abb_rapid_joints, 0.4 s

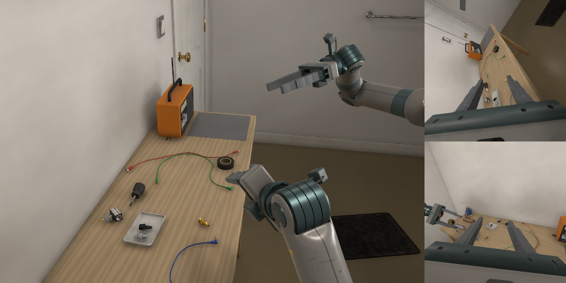R joints 51 65 -18 142 -118 61 55, 565 -242 1195, 83 51 -22, 44 -85 -28, 72. L joints 53 33 -20 113 82 -84 112, 639 113 1077, 37 -77 -52, -65 18 -74, 68. Torso joints 637. Base. Camera 622 743 1559, 12 -86 -49, -99 -14 1
T_ROB_R: MoveAbsJ [51.0,65.0,-17.6,142.1,-117.9,61.4,55.4], vmax, fine, tool0;
T_ROB_R: g_MoveTo 72.0;
T_ROB_L: MoveAbsJ [52.6,32.5,-19.6,113.5,81.6,-84.1,111.9], vmax, fine, tool0;
T_ROB_L: g_MoveTo 68.1;
Set_torso [636.9];
Set_base [0.0,0.0,0.0];

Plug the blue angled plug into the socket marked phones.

T_ROB_R: MoveAbsJ [49.0,60.9,-22.0,140.2,-126.4,68.5,64.7], vmax, fine, tool0;
T_ROB_R: g_MoveTo 50.1;
T_ROB_L: MoveAbsJ [65.5,26.6,-41.5,107.2,64.1,-94.8,97.6], vmax, fine, tool0;
T_ROB_L: g_MoveTo 48.1;
Set_torso [635.4];
Set_base [0.0,0.1,0.0];
